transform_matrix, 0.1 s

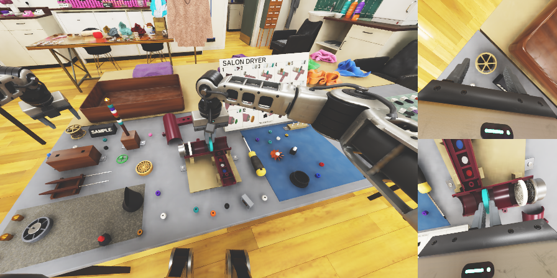R 471 7 75, 0 0 -100, -25 97 0, 10. L 553 606 85, 24 24 -94, 70 -71 0, 75. Base. Head 1 47. Camera 120 2 453, 68 2 -73, 2 -100 0
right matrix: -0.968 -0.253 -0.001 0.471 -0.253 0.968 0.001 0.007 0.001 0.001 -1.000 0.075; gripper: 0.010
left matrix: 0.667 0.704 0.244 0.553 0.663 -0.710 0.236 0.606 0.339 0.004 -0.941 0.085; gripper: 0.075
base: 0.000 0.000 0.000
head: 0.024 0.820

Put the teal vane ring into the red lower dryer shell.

right matrix: -0.968 -0.253 -0.002 0.471 -0.253 0.968 0.002 0.007 0.001 0.002 -1.000 0.070; gripper: 0.006
